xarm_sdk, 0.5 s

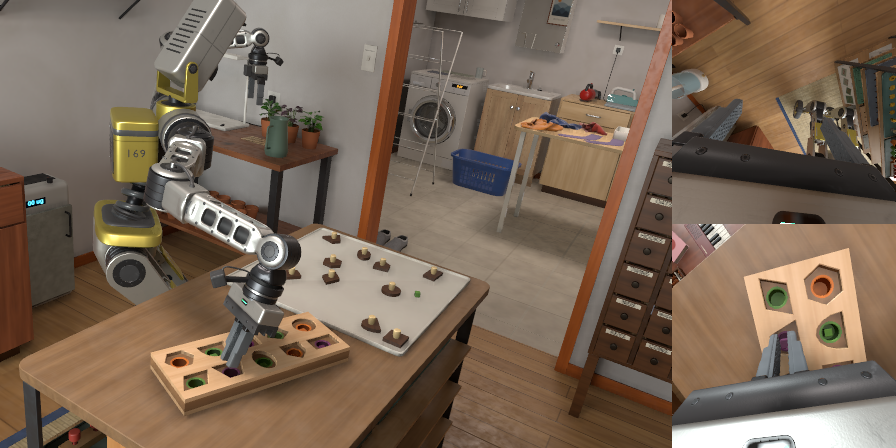R 34 -767 62, -36 -9 -93, -26 97 0, 12. L 377 437 288, 0 0 -100, 0 -100 0, 110. Base. Camera -205 -1641 690, 39 84 -36, 92 -37 13
right.set_servo_cartesian([34.2, -766.6, 61.8, 179.8, -22.0, -165.0])
right.set_gripper_position(91)
left.set_servo_cartesian([377.1, 437.4, 288.5, 180.0, 0.0, 0.0])
left.set_gripper_position(850)
base.move(0.0, 0.0, 0.0)

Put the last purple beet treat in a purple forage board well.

right.set_servo_cartesian([34.1, -766.8, 44.2, 179.6, -22.0, -164.9])
right.set_gripper_position(0)
left.set_servo_cartesian([377.3, 437.4, 288.5, 180.0, 0.0, 0.0])
